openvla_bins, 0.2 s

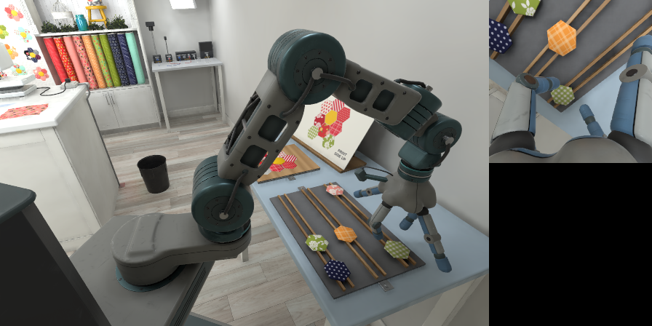R 360 160 610, 4 85 53, 94 -21 26, 59, tips 0 -39 158, 124 0 138, 0 39 158, -124 0 138. Base. Camera 526, -4 -85 -52

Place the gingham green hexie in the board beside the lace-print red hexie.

135 139 119 128 128 128 94 128 128 128 128 128 128 128 128 128 128 128 128 128 128 128
